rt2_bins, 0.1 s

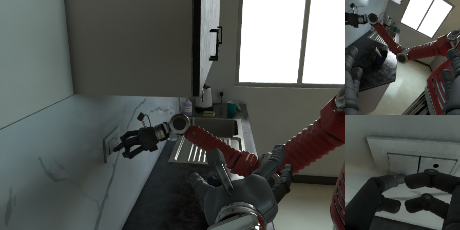R 722 -393 380, 92 20 -34, 21 -98 0, 0, tips 0 0 147, 18 11 108, -18 11 108, -18 -11 108. L 330 88 556, -4 -100 -7, -91 0 41, 126, tips 18 74 147, 18 -74 147, -18 -74 147, -18 74 147. Camera 360 569 799, 16 -95 -28, -99 -17 -1

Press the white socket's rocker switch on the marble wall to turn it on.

0 129 128 128 128 128 128 255 128 128 128 128 128 128 128 128 128 128 128 128 128 128 128 128 128 128 0 128 128 128 128 128 128 128 128 128 128 128 128
